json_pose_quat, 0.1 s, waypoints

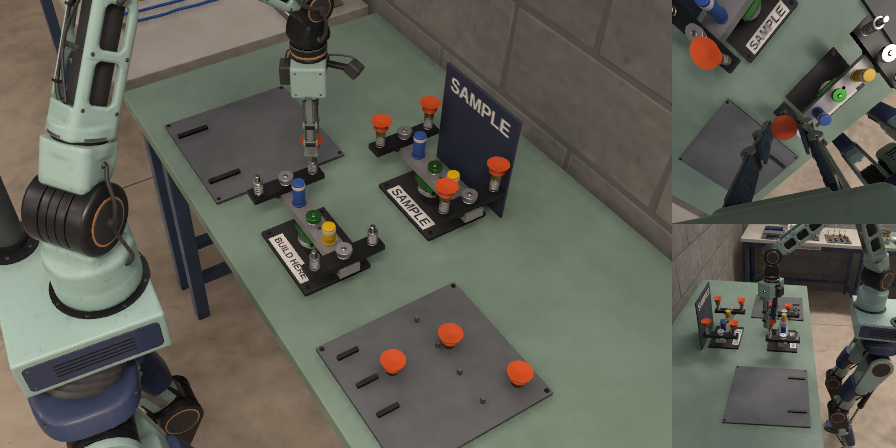R 467 188 1028, 0 -1 -100, -45 -89 0, 40. Base. Camera 32 -833 1935, 30 63 -72, 90 -43 0
{"arm": {"position": [0.467, 0.188, 1.028], "rotation": [0.003, 0.973, -0.230, 0.000], "gripper": 0.040}, "base": [0.000, 0.000, 0.000]}

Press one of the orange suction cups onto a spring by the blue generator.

{"arm": {"position": [0.467, 0.188, 1.013], "gripper": 0.039}}
